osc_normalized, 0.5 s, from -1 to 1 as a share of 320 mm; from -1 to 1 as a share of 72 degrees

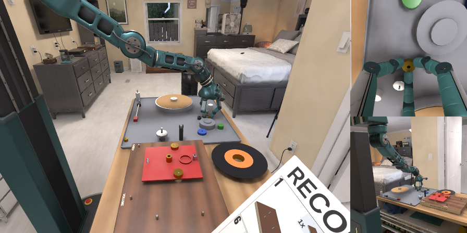R 659 87 19, 0 0 -100, -99 16 0, 20, tips 0 -19 152, 16 9 152, -15 9 153. Base. Camera 445 -671 423, 7 88 -47, 100 -8 -1

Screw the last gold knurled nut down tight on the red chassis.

[-0.027, -0.036, 0.119, 0.000, 0.001, -0.026, 0.94, 0.000, 0.005, -0.004, -0.004, -0.003, -0.003, 0.005, -0.001, -0.003, 0.000, 0.000, 0.000]
